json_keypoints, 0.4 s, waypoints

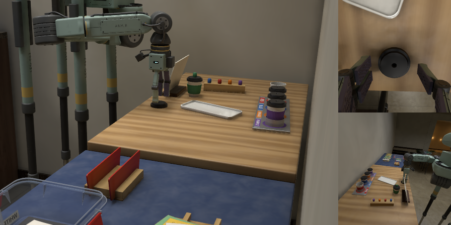R 439 -206 41, 0 0 -100, 1 -100 0, 73. Base. Camera 903 -1606 445, -28 91 -30, 95 30 3
{"arm": {"points": [438.8, -206.7, 160.5, 438.6, -160.2, 40.6, 439.5, -252.7, 40.4]}, "base": [0.0, 0.0, 0.000]}

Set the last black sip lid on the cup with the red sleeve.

{"arm": {"points": [437.1, -205.3, 139.2, 436.9, -158.8, 19.3, 437.8, -251.3, 19.1]}, "base": [0.0, -0.2, 0.000]}
